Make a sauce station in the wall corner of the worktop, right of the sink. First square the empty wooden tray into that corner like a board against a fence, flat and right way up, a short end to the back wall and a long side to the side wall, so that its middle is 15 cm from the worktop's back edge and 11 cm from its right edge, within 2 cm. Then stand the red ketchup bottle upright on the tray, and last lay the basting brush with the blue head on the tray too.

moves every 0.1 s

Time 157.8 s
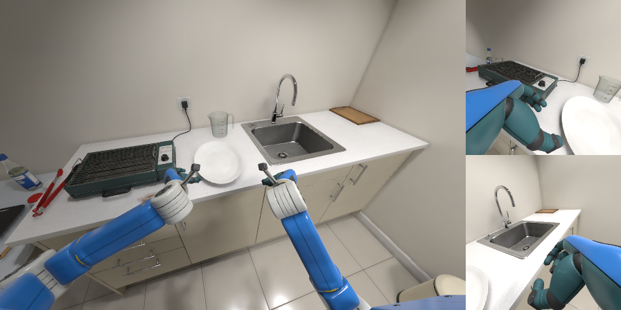C539 R534608350466567566589500546018t517523607i517570608m506543574e570632259 L460605350537561570589500454060t515490625i521416626m504416625e398606273 E497538

B484566496
B484568497
B483570497
B483571496
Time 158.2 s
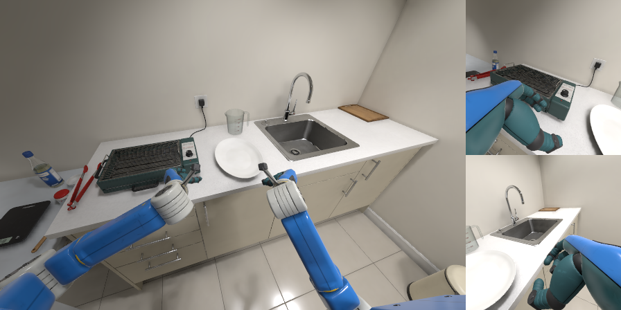C539 R534608350466567566589500546018t517523607i517570608m506543574e570632259 L460605350537561570589500454060t515490625i521416626m504416625e398606273 E497538

B483572496
B483571496
B482573496
B482573496
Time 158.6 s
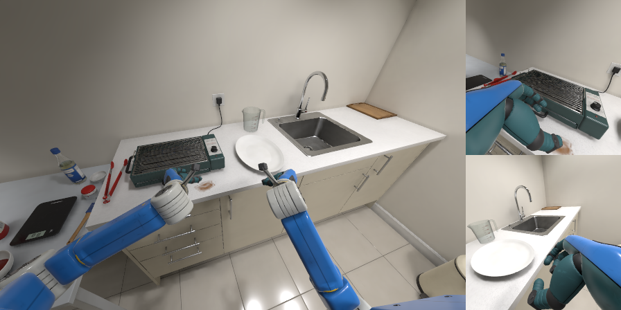C539 R534608350466567566589499546018t517523607i517570608m506543574e571632259 L460605350537561570589500454060t515490625i521416626m504416625e399606273 E497538

B482574496
B482573497
B483572497
B483572496
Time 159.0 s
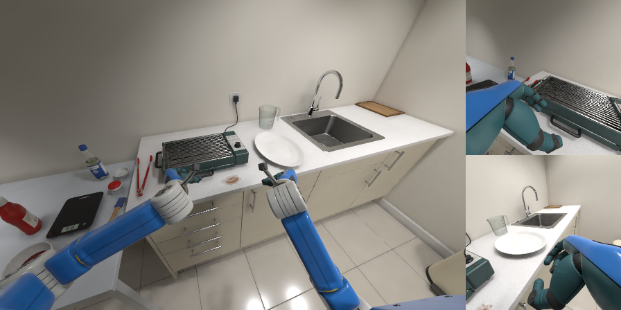C539 R535608350466567566589499546018t517523607i517570608m506543574e571632259 L460605350537561570589500454060t515490625i521416626m504416625e399606273 E497538

B483572496
B483570496
B483569496
B484567497
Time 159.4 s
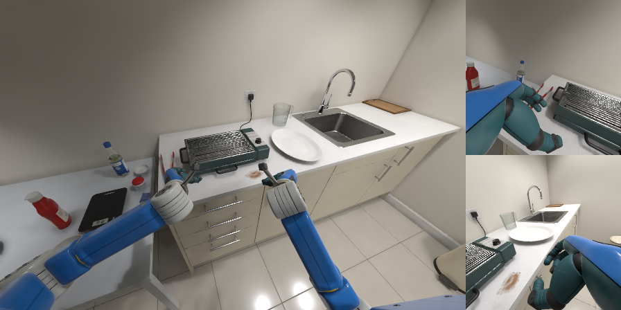C539 R535608350466567566589499546018t517523607i517570608m506543574e571632259 L460605350537561570589500454060t515490625i521416626m504416625e399606273 E497538

B484566497
B484566497
B485563497
B486560497
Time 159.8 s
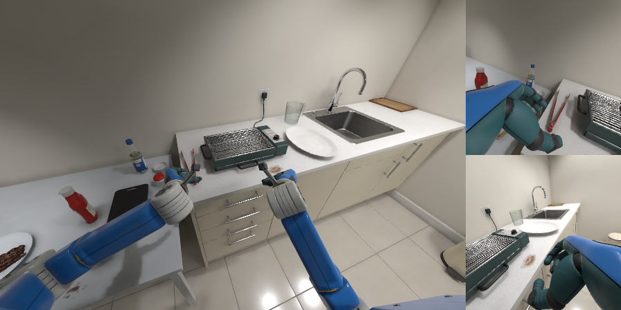C539 R535608350466567566589499546018t517523607i517570608m506543574e571632259 L460605350537561570589500454060t515490625i521416626m504416625e399606273 E497538

B486559497
B486556497
B487553497
B488551497
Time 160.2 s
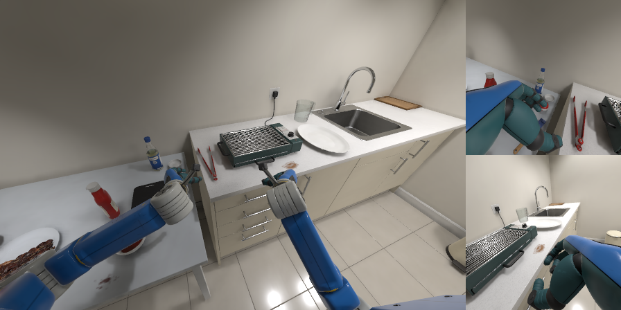C539 R535608350467567566589499546018t517523607i517570608m506543574e570632258 L460605350537561570589500454060t515490625i521416626m504416625e398606273 E497538

B489548497
B489545498
B490542498
B491538498
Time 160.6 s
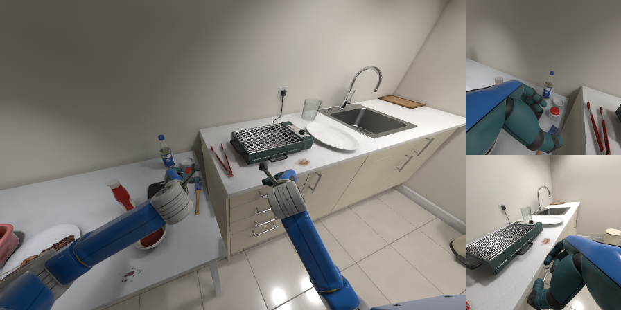C539 R535608350467567566589499546018t517523607i517570608m506543574e570632258 L460605350537561570589500454060t515490625i521416626m504416625e398606273 E497538

B491535498
B492532498
B493529499
B494524499
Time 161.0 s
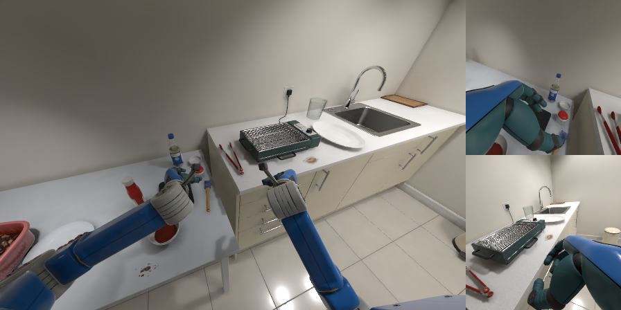C539 R535608350467567566589499546018t517523607i517570608m506543574e569632258 L460605350537561570589500454060t515490625i521416626m504416625e397606273 E497538

B495521499
B496517499
B497513499
B498508499
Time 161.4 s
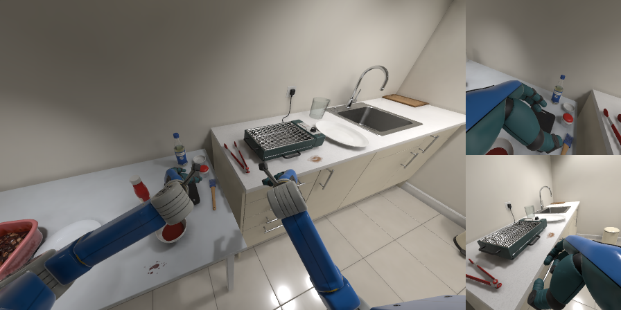C539 R535608350467567566589499546018t517523607i517570608m506543574e569632258 L460605350537561570589500454060t515490625i521416626m504416625e397606272 E497538

B499505500
hold
hold
hold
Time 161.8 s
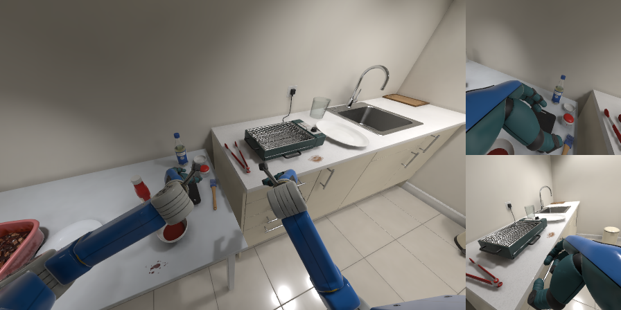C539 R535608350466567566589499546018t517523607i517570608m506543574e568632257 L460605350537561570589500454060t515490625i521416626m504416625e396606272 E497538

hold
hold
hold
B501505500
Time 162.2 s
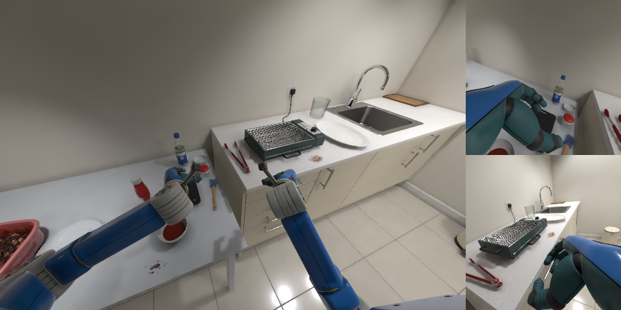C539 R534608350466567566589499546018t517523607i517570608m506543574e567632257 L460605350537561570589500454060t515490625i521416626m504416625e395606272 E497538

B502514500
B503526499
B504537499
B506548499
